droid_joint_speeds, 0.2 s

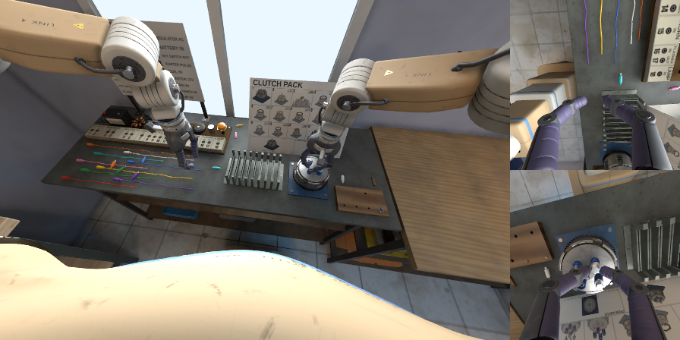R joints 100 6 -123 76 -61 17 86, 444 -142 930, 0 0 -100, 25 97 0, 13, tips 0 -15 145, 0 15 146. L joints 109 33 -114 110 -72 10 -15, 373 249 991, 0 0 -100, 100 0 0, 23, tips 0 20 146, 0 -20 147. Torso joints 572. Base. Head 8 57. Camera 88 11 1427, 53 8 -84, 14 -99 0

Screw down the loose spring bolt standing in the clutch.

[0.16, -0.10, -0.34, 0.08, 0.33, 0.19, -2.00, 0.89, 0.000, -0.005, 0.003, 0.000, 0.000, 0.000, 0.01, 0.00, 0.00, 0.00, -0.01, 0.01, 0.00, 0.81, 0.000, 0.000, 0.000, 0.000, 0.000, 0.000, -0.004, 0.000, 0.000, 0.00, 0.00, 0.00]
